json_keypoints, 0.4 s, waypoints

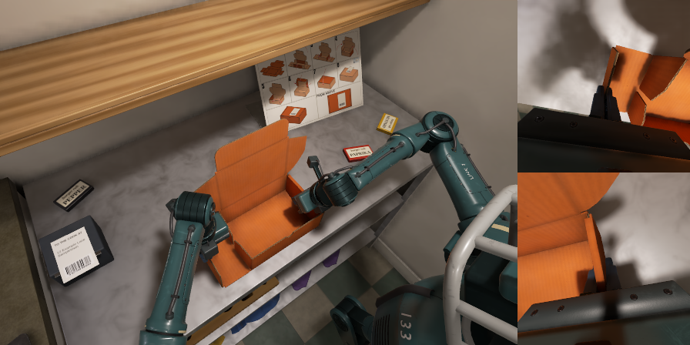R 474 -101 24, 51 -7 -86, -13 -99 1, 9. L 498 206 58, -1 1 -100, -13 -99 -1, 2. Base. Camera 218 325 751, 44 -44 -79, -67 -74 4
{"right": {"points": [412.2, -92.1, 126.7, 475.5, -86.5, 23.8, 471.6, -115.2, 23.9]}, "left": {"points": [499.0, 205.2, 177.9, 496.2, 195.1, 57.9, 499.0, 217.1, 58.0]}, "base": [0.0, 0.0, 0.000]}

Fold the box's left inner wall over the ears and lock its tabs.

{"right": {"points": [410.7, -91.6, 114.8, 475.9, -91.6, 13.6, 473.2, -111.4, 13.8]}, "left": {"points": [497.7, 186.2, 221.2, 495.0, 177.0, 101.1, 497.5, 196.8, 101.2]}, "base": [0.1, -0.1, 0.000]}
